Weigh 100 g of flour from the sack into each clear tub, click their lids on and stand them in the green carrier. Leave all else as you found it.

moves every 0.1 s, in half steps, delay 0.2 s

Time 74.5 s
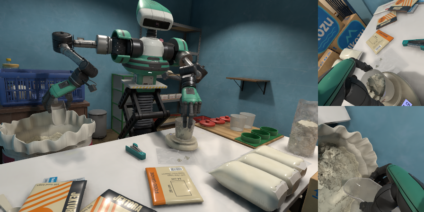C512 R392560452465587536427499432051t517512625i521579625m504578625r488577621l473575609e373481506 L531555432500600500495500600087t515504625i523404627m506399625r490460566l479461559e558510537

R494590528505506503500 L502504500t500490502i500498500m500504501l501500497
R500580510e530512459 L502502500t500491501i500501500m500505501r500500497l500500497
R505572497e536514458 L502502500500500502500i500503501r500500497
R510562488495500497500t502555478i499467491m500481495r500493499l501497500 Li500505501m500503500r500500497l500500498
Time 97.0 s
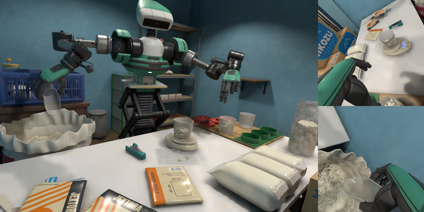C512 R390542437469590530436503423051t518512625i521578626m504577625r487576621l473574609e371480510 L581533468500600500540500592096t515512623i524394624m506394626r490460566l479461560e595506570

R457602538508510510500e506504491
R461606539510510510500
R465606536510510508500
R473608528508508507500
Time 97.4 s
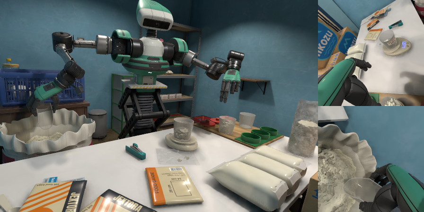C512 R380562444465586538430503429051t518512625i521578626m504577625r487576621l473574609e372481509 L581532468500600500540500592096t515512623i524394624m506394626r490460566l479461560e595506570

R483608518503506503500
R497606503498504500500t501556478
R508598490493502495500
R518570480485500487500
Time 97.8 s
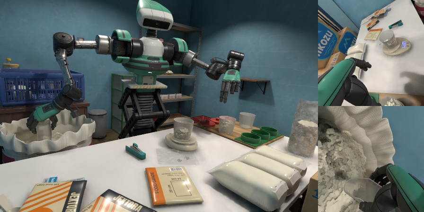C512 R376581449465583542426503432051t518512625i521578626m504577625r487576621l473574609e376483502 L581533468500600500540500592096t515512623i524394624m506394626r490460566l479461560e595506570

R522538477475500479500
R523518475470500474500
R521512475468500474500
R523512473468500474500
